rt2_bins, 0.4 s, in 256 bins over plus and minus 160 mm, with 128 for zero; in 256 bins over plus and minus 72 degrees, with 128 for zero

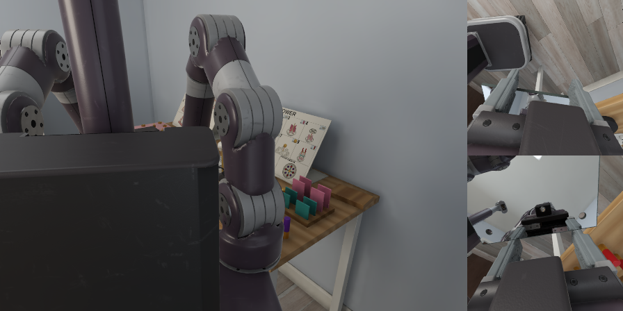R 329 -82 121, 2 8 -100, 96 -27 0, 80. L 392 136 124, -2 -8 -100, 96 -27 0, 80. Base. Camera -387 -85 600, 91 -15 -40, -16 -99 1

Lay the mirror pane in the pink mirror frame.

0 128 128 128 128 128 128 38 128 128 128 128 128 128 38 127 135 130
